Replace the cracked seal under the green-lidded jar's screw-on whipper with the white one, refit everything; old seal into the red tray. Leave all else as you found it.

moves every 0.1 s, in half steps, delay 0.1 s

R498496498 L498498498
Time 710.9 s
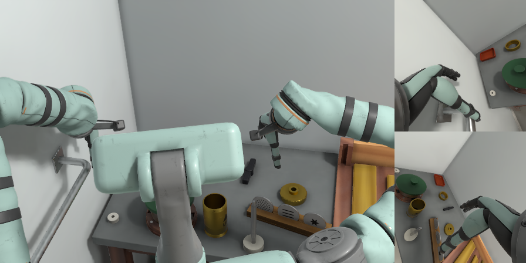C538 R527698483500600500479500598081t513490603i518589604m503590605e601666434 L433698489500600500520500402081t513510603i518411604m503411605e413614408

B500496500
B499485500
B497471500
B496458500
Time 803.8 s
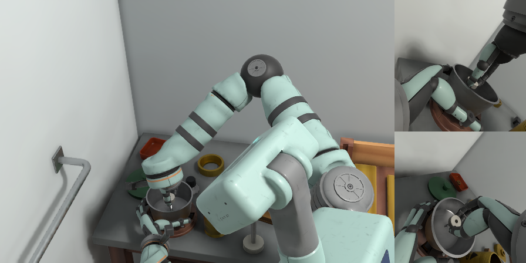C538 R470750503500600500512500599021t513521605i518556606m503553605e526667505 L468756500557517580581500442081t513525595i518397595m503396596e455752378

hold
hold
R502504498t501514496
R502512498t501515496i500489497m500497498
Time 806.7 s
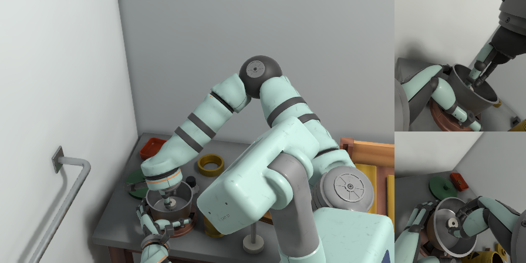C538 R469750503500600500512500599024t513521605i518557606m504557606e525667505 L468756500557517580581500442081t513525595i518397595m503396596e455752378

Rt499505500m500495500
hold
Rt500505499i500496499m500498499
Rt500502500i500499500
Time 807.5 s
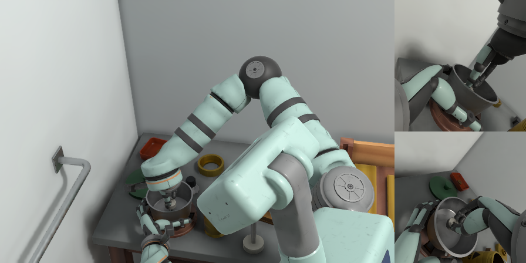C538 R469752503500600500512500599011t512527605i518551606m504551605e524668505 L468756500557517580581500442081t513525595i518397595m503396596e455752378

R503514496
R503516496m500501501
R500518498t500499500
R500518498
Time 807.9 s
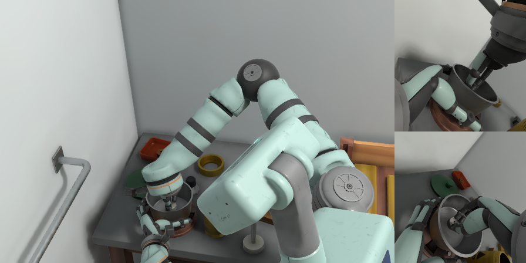C538 R469755503500600500512500599011t512528605i518551605m504551605e523670505 L468756500557517580581500442081t513525595i518397595m503396596e455752378

R502518498
R502518498
R502522498
R500522498i501502501
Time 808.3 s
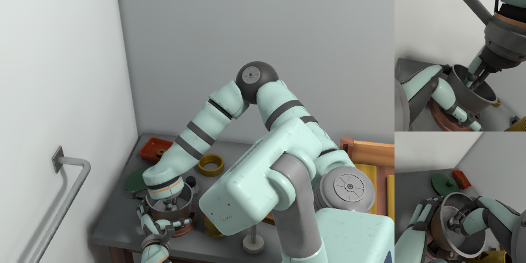C538 R469756503499600501512499599011t512527605i517550605m504550605e522671505 L469756499557517580581500442081t513525595i518397595m503396596e455752378

Rt501500500
R502522498496500497500m499503502
hold
R500520498i500503501
R500510498496498497500
R502496498t501497500i501506501m500507502
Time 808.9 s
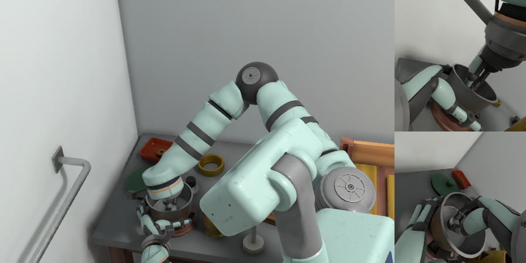C538 R469756503500600501512499599011t512527605i518551605m503550605e522671505 L469756500557517580581500442081t513525595i518397595m503396596e455752378

R502470498498494500500t501490499i501513501m500514501
R502442500500492500500t500488500i501517501m500519501
R511422508500492500500t499491500i500508500m500509499
R519420523500492500500i499501499m500501499
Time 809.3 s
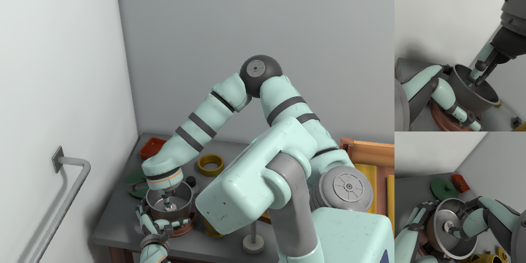C538 R469748504500600500507500600035t513517604i519565606m503566606e525667505 L468756500557517580581500442081t513525595i518397595m503396596e454752378

R528442550500492500500t500499500
R535472573500492500500
R540496582500494500500
R540514578500494500500
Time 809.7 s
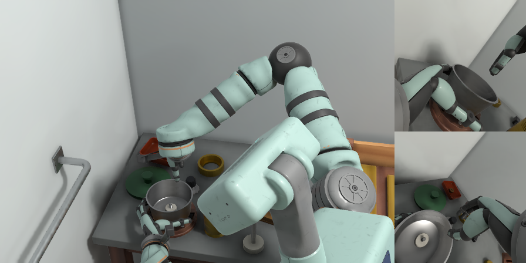C538 R476738516500600500501500600036t513515604i518563605m503564605e540662508 L468756500557517580581500442081t513525595i518397595m503396596e455752378

R533538559502492498500
R521552537502492498500
R510546517
R503532504500496500500
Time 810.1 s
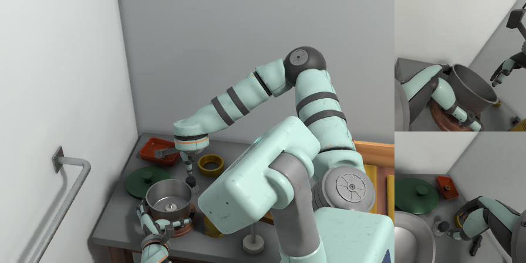C538 R482748528501600500496500600036t513515604i518563605m503564605e548668512 L468756500557517580581500442081t513525595i518397595m503396596e455752378

R502514498
hold
hold
hold
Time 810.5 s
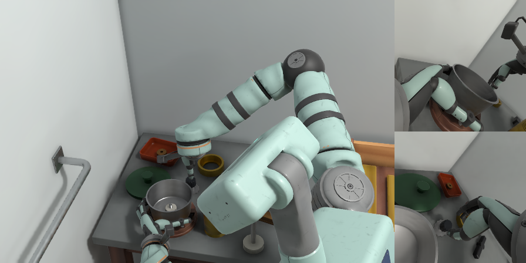C538 R482751529501600500495500600036t513515604i518563605m503564605e548670513 L468756500557517580581500442081t513525595i518397595m503396596e455752378

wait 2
R500508498
R501520496
R499530496
R500536498t500502500i500498500m500497500
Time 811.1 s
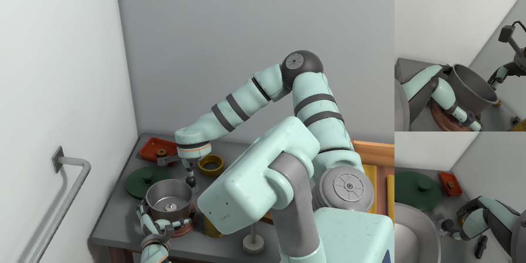C538 R482754529501600500495500600036t513515604i518563605m503564605e546672514 L468756500557517580581500442081t513525595i518397595m503396596e455752378

R500530498t500505500i500496500m500495500
R500520498
R503508496t500504500i500496500m500495500
Rt500504500i500496500m500495500
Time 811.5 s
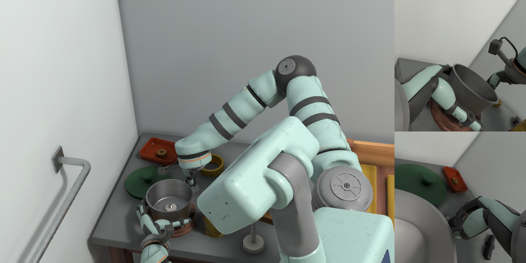C538 R482761529501600500495500600028t513519604i518560605m503560605e544674514 L468756500557517580581500442081t513525595i518397595m503396596e455752378

Rt500504500m500495500
R500496498t500504500i500496500m500495500
Rt500499500i500501500m500495500
Rt500503499i500499500m500499500
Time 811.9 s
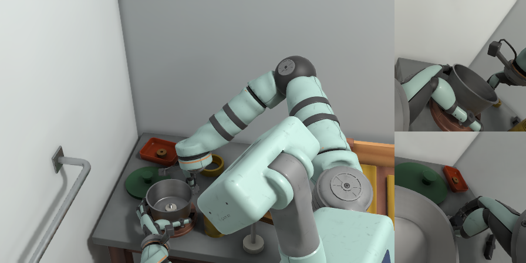C538 R482761529501600500495500600022t513521605i518557605m503554605e544674514 L468756500557517580581500442081t513525595i518397595m503396596e455752378

Rt501511498i500495499m501499499
Rt501515496i500492498m501498498
Rt500512497i500493498
R500492498500494502500m500496498
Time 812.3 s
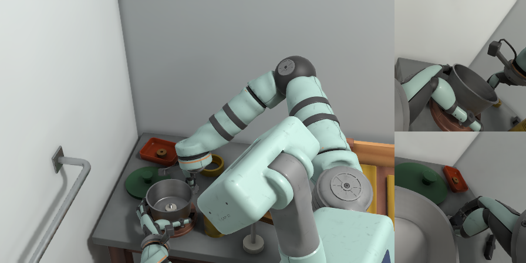C538 R482761529501600500495500600020t513523604i518557605m504555605e544674514 L468756500557517580581500442081t513525595i518397595m503396596e455752378

R500484498500488502500t501511497
R503474496502478500500
R503464496502468500500m500496499
R500452498500466500500
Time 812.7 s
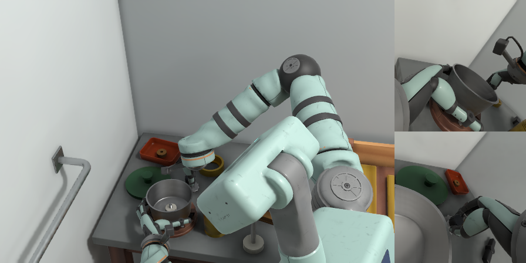C538 R482758529500600500482500598020t513523604i518557605m503554605e550672514 L468756500557517580581500442081t513525595i518397595m503396596e455752378

R500442498500464500500t501513497i499491498m500495499
R501434496500464500500t501514496i499490497m500495498e545482494
R499434492500464500500t502516495i499489497m500494498
R492438481500464500500
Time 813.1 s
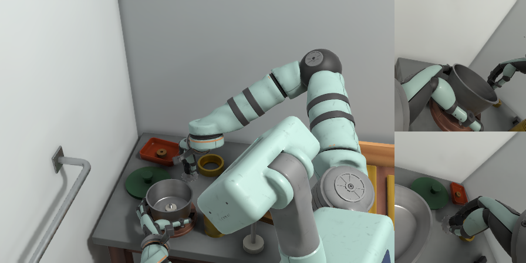C538 R481745528500600500456500590020t513523604i518557605m503554605e561669513 L468756500557517580581500442081t513525595i518397595m503396596e455751378

R488446470500464500500m501495498
R481456459500464500500
R478470449500464500500
R475482442500464500500
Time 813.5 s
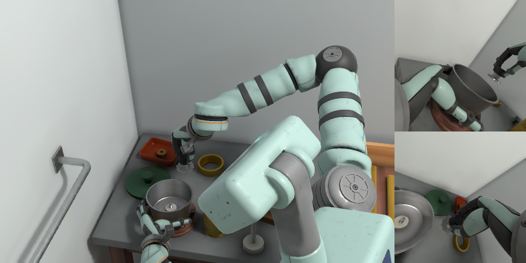C538 R478735521500600500433500574019t513523604i517557605m503554605e565668512 L468756500557517580581500442081t513525595i518397595m503396596e455752378

R474492440500464500500
R473504442500464500500
R477514447498464500500
R482528455498464500500e473502503
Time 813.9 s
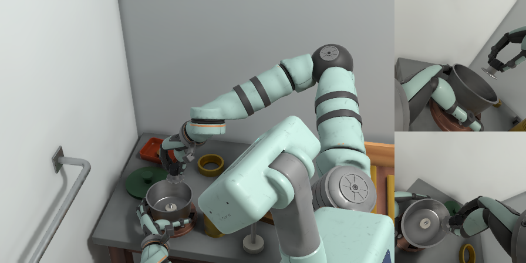C538 R472735509500600501415500553019t514523604i517557605m504554605e561667512 L468756500557517580581500442081t513525595i518397595m503396596e455752378

R486536466500466502500e475506503
R494538481500466502500
R499534490500466500500
R501522496500474500500
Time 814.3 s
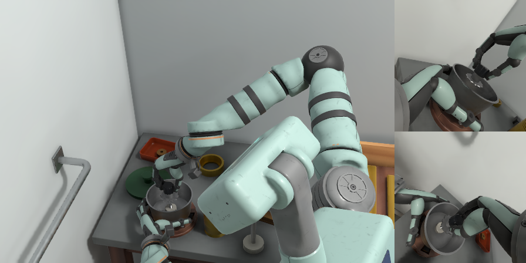C538 R470744504500600501404500529019t514523604i517557605m504554605e558669513 L468756500557517580581500442081t513525595i518397595m503396596e455752378

R500510498500484500500t500513496i500491497m500496498
R501502496500492500500t500511497i500492498m500497499
R501498496t500512497i500491498m500496499
Rt501515496i499490498
